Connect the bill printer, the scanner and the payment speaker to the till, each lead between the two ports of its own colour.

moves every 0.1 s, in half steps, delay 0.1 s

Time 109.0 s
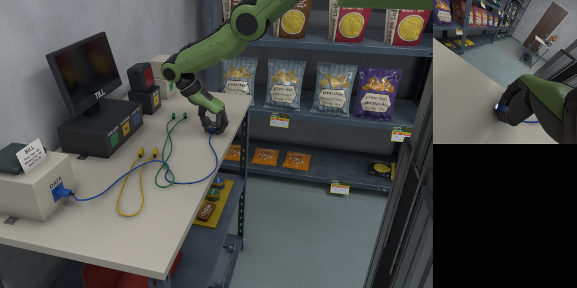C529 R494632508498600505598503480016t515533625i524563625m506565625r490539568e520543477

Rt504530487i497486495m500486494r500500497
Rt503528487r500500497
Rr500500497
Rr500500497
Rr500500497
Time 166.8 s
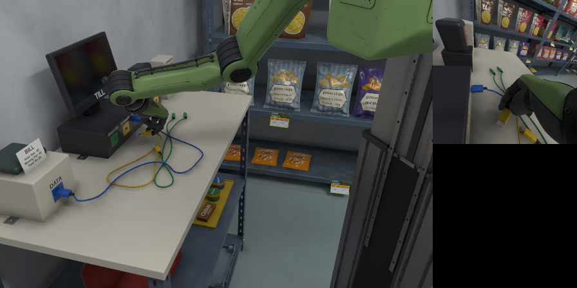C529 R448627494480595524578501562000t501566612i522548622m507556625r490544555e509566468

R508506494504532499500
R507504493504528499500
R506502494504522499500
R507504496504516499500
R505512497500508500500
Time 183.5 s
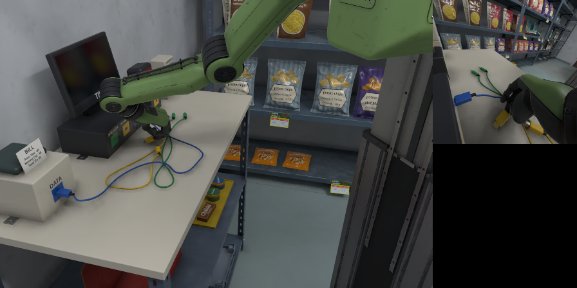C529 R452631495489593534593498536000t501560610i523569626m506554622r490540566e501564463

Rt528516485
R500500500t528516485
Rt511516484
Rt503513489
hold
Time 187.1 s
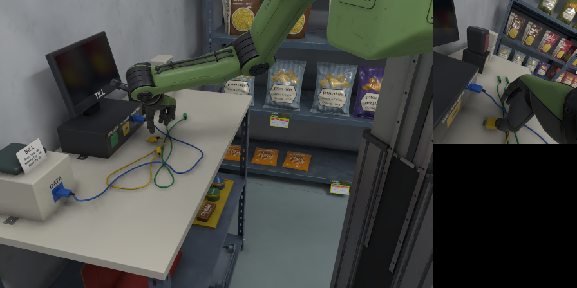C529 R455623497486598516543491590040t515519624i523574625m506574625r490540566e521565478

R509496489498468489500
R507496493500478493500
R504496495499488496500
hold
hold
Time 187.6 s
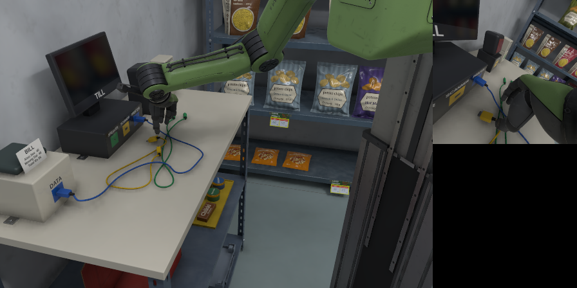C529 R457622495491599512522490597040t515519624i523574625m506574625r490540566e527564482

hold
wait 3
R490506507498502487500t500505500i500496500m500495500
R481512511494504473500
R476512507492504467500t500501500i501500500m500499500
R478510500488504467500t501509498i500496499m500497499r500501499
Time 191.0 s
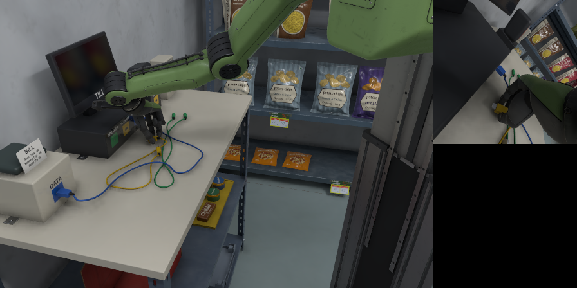C529 R451632494525597496524498597012t514531624i525557626m506559625r490541562e504563467

R500492500r500501497
R500486500503500501500
R498486501506502508500t504528489i495484494m500487494r500501497
R497490499507504514500t503522492i495487495m501490495
R498490497509508521500r500501498
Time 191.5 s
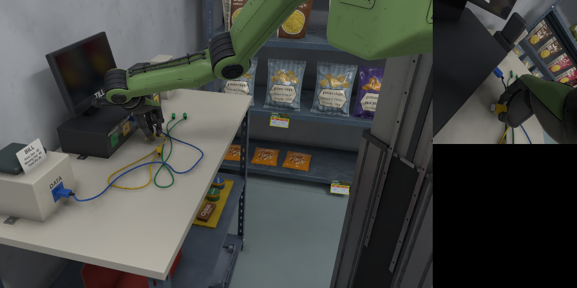C529 R451629494521598498525496597010t514532624i526557626m505558625r490542557e506564469

R498488497511510524500i495486495m500489495r500501499
R499486496510510527500
R498484494509508528500
R493484493507506524500
R483486497503506519500t504526491i497484494m500488495
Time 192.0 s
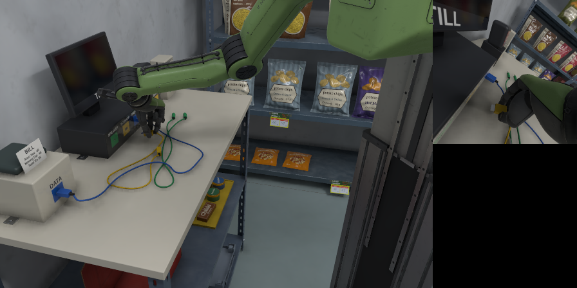C529 R449626493499600506533495594010t514532624i524558626m505558625r490543556e513565473

R472490504499504510500t504528489i497482493m500487494
R465494509t505532487i496481492m500485493
R468498509496500501500
R477500506
R489500502i495481492m497484492
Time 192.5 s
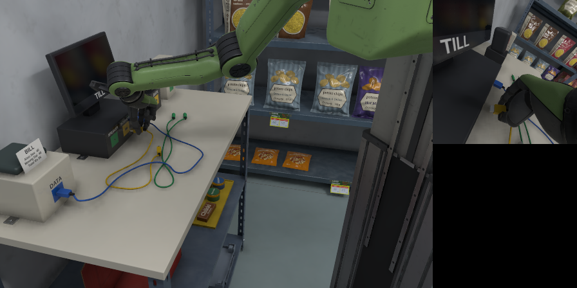C529 R442624495492600505536498593010t514532624i524557626m509558625r490543556e510564472

hold
hold
hold
hold
hold
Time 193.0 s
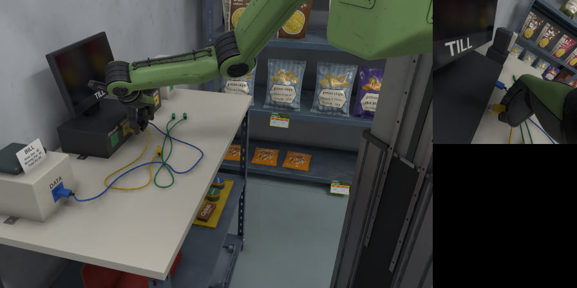C529 R441624495492600505536498593009t513532624i520558627m507555625r490543556e509564472

hold
hold
hold
hold
hold
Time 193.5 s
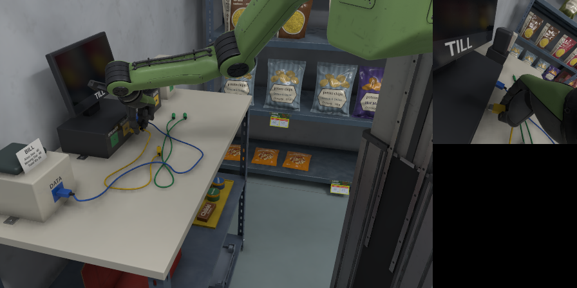C529 R441624495492600505536498593009t514532624i520558627m507554624r490543556e509564472

hold
R500498500
Rt506535484i499477491m498487493
R500500500502508506500t507541479i498474488m498484491
R501502497503518515500t507542479m497483491
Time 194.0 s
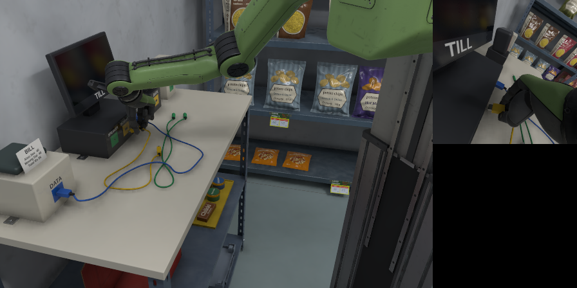C529 R441624495492600505536498593008t513532624i522557627m507554624r490543556e509563472

R502502496504522521500t508542478i495474488m498483490
R504500495504522521500m499483490
R503500498503516515500
hold
Rt512541479i494474488
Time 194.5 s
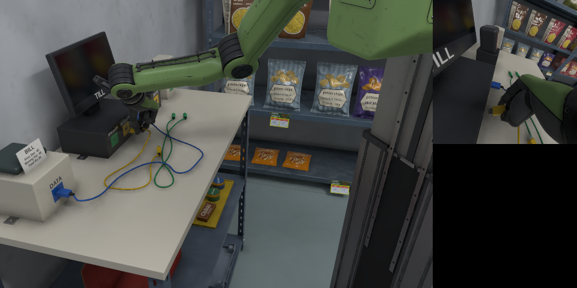C529 R441624495478597511551502586005t508534623i524556627m506552624r490543556e511565472

hold
hold
hold
hold
hold
R517500493502500499500t512539481i494476489m499484491
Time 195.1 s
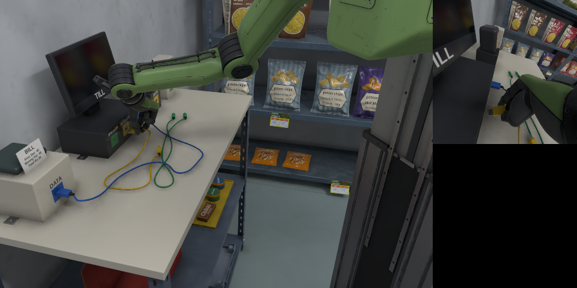C529 R441624495478597511551502586004t507535623i524555627m505553624r490543556e511565472

R534504490502502499500t511536484i495478490m499485492
R543510493504506499500t511533486i495479491m499487493
R543516500504512499500t510529489i495482492m498488494
R535518503503514501500t509522493i498484494m498492496
R526516502503510501500i499484494
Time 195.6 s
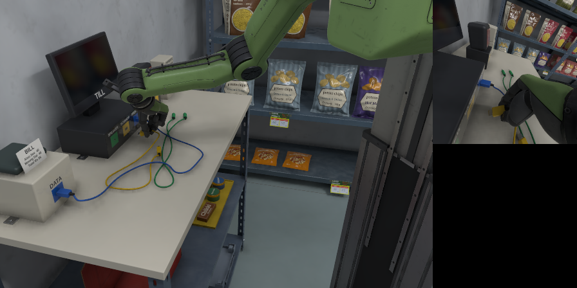C529 R449626494479597514555500584006t508533624i521556627m507552624r490543556e517566473

R517516501500506500500t508522494m499493497
R509518499i496486495
R504516499
R500512500
R499506498
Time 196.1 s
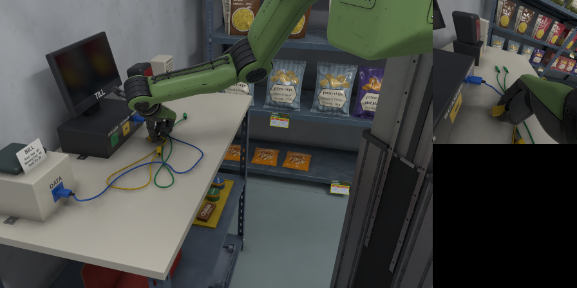C529 R453631494479597516559499580006t509533625i526555627m506553625r490543556e519568473

R499502498500500500500
hold
hold
Rt507519494i496488496m500494497r500500501
Rt507508497i498498498m500503499r500499504
Rt506496499i498509499m500513500r500499505
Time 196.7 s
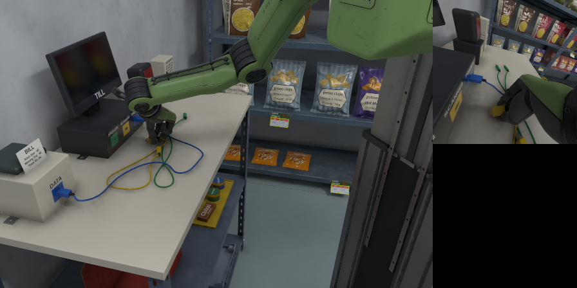C529 R453632494479597515559500580006t509533625i526555627m506553625r490543556e519568472

Rt506491500i500514499m500516500r500497507
Rt505490500i500513498m500514500r500498507
Rt501494500i499507499m500506500
Rt500498500i498501499
Ri499499500m500499500
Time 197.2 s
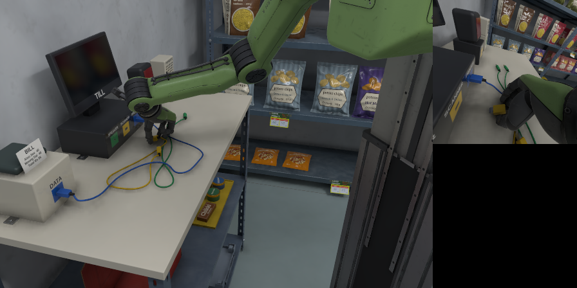C529 R453632494479597515559500580031t516524624i525571625m506570625r490540566e519568472

hold
Rt500501500
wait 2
R500498500
R500496500
R500494500
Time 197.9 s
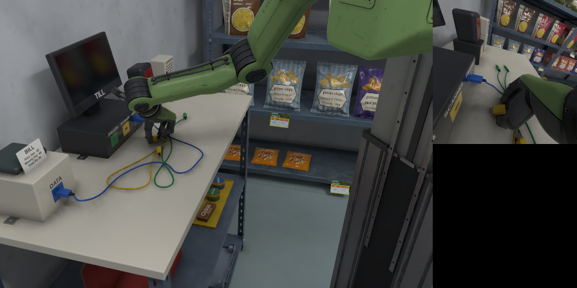C529 R453632494479597515559500580030t515524624i524570625m506569625r490540566e519568472

R502490499
R502484499502500499500
R499478498
R500482500502500499500
hold
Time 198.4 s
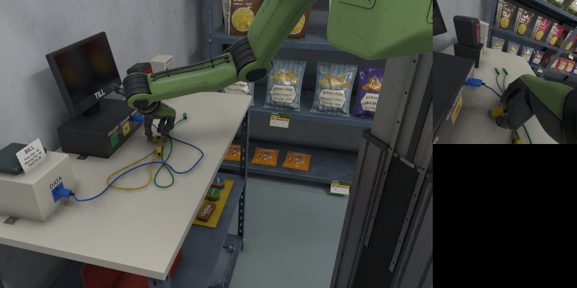C529 R453628494480597517559498581030t515524624i524570625m506569625r490540566e519567473

R500498500
hold
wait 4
R495502503498490489500
R491502504493482478500
R489502505491480472500
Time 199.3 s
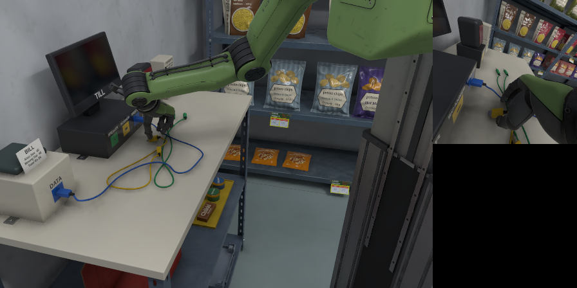C529 R453628494484598515555496583030t515524624i524570625m506569625r490540566e518567474

R491502504491480472500
R491500504490480473500
R492500503490480473500
R495500503487480473500
R495498503487480473500
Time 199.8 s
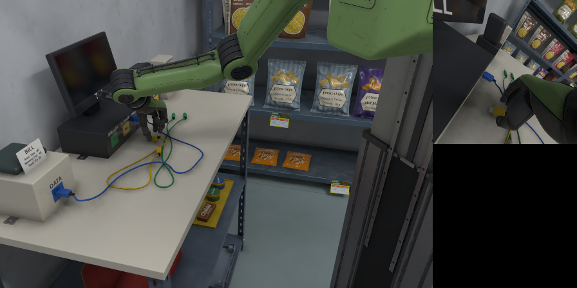C529 R451628495508600504537493592030t515524624i524570625m506569625r490540566e511565471

R494496502486480476500
R496498501487480477500
R500508500490488485500
R502516499
R500518500498500501500
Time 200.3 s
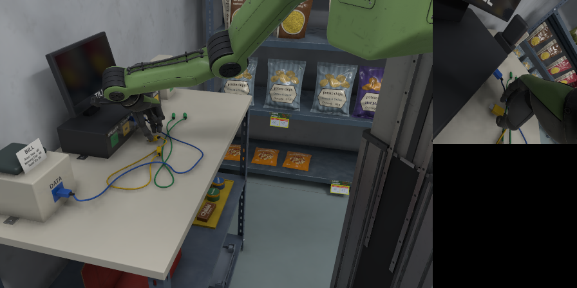C529 R451629495527596496522497597030t515524624i524570625m506569625r490540566e504563469

R500514500
R500508500
hold
R499500498500500500500
hold
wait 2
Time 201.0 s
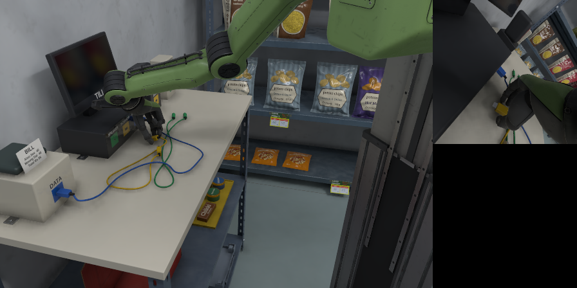C529 R451631495526596496523498597030t515524624i524570625m506569625r490540566e504563468

R500502500t500504500i500496500m500496500
hold
Rt500504500i500496500m500496500
Rt499504500i500496500m500496500
Rt499504500i500496500m500496500
Rt500504500i500495500m500496500
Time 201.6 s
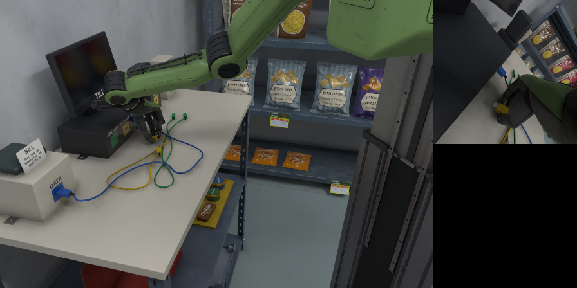C529 R451632495526596495523499597018t515530624i524564625m506563625r490540566e504563467

Rt500504500i500495500m500496500
Rt501505499i499498500m500498500
Rt502517495i498494498m500494497r500500498
Rt503527489i498488495m499489494r500500497
Rt503530487i498486494m499487493r500500497
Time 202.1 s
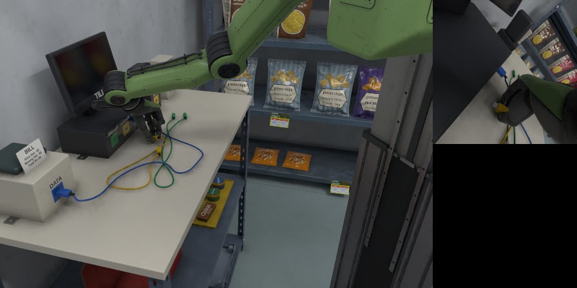C529 R451632495526596495523499597013t515533624i523561626m506561625r490540565e504563467

Rt503530487i498484494m499485493r500500497
R500498500t503529487r500500497
R500492500r500500497
R500486500503500501500r500501497
R497486499504502507500
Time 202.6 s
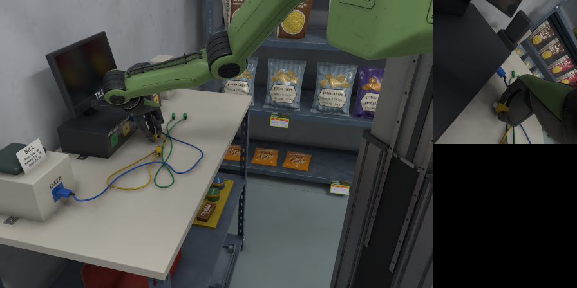C529 R451631495526596496523498597012t515534624i524561625m506561625r490540560e504563468

R496488501507502514500r500501497
R496488498510504522500
R497488495510504527500
R498486489509504528500r500501499
R498484487508504526500
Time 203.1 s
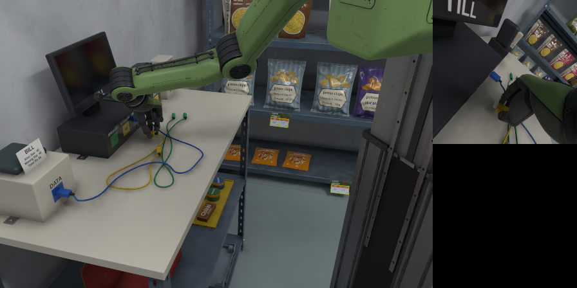C529 R449627495509600503526495596012t515534624i524561625m506561625r490541557e510564471

R492484488506502523500
R482486495502502518500
R471490503499502510500
R465494509498500504500
R469496508497500502500
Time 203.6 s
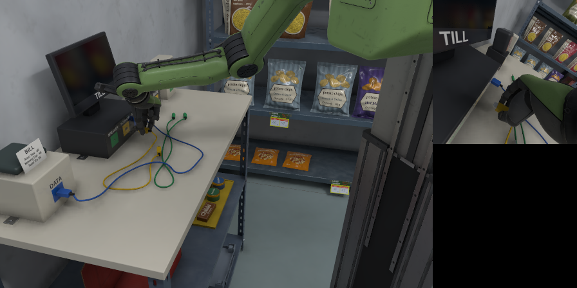C529 R444624493493600505529497596012t515534624i524561625m506561625r490542556e514565474

R477500506
R488500503
hold
hold
hold
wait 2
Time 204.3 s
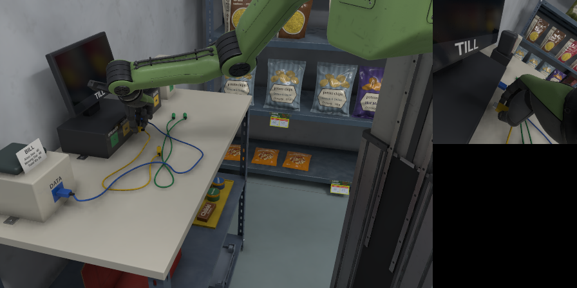C529 R440624495492600504529499596012t515534624i524561625m506561625r490542556e510564472

hold
R497500499500500500500
R494500502
R491502501498502501500
R489502502
R489500502
R491498501
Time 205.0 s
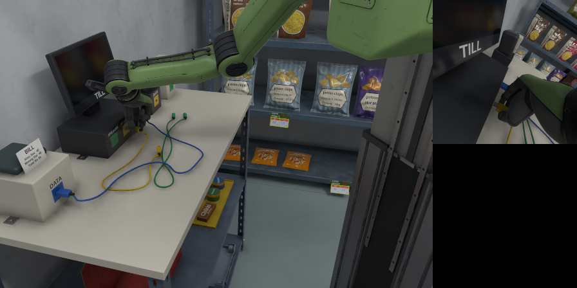C529 R438624495492600503530500596012t515534624i524561625m506561625r490542556e508563472

R494500502500500500500
R494500502
R494500502500500500500
R493500500498500501500
R490498499
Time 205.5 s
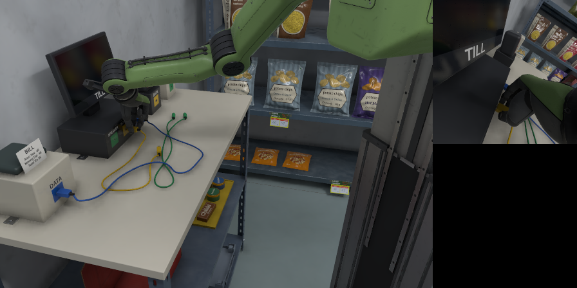C529 R436624496492600502530501596012t514534624i524561625m506561625r490542556e506562471

R488498501
R488498501
R488498501
Rt506529488i497484494r500501499
hold
